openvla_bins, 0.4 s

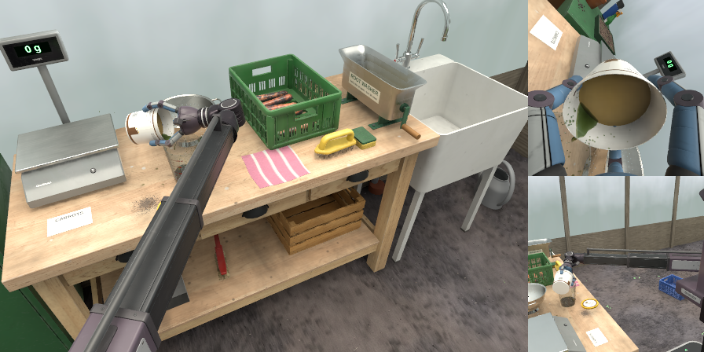R -333 -156 1153, -97 11 21, -3 -94 33, 99, tips 0 -59 147, 50 27 147, -49 26 146. Camera 1720, -3 -76 -65

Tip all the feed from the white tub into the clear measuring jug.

130 117 119 129 118 140 151 128 128 128 128 128 128 128 128 128
